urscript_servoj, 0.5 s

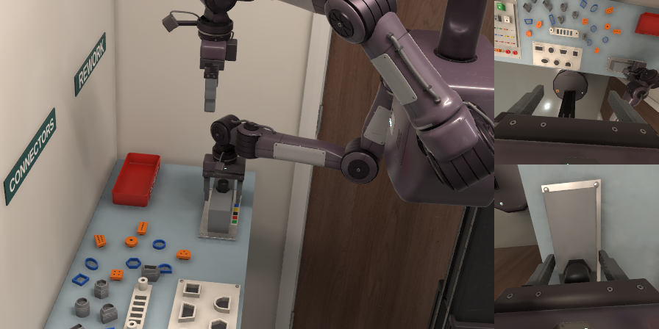R joints 9 4 16 82 20 -92 56, 476 -378 59, 0 0 -100, 100 -5 0, 74. L joints 140 -11 -126 64 -74 63 158, 510 -50 522, 0 0 -100, 0 -100 0, 110. Torso joints 928. Base. Camera 470 1276 1138, -3 -86 -51, -100 -1 7
servoj([0.1650, 0.0643, 0.2824, 1.4308, 0.3565, -1.6062, 0.9774]) # right
rq_move(83) # right
servoj([2.4412, -0.1938, -2.1976, 1.1242, -1.2924, 1.0977, 2.7566]) # left
rq_move(0) # left
set_torso([0.928])
set_base([0.000, 0.000, 0.0000])

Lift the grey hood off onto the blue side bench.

servoj([0.1667, 0.0610, 0.2861, 1.4204, 0.3551, -1.5963, 0.9749]) # right
rq_move(176) # right
set_base([0.000, 0.000, 0.0002])
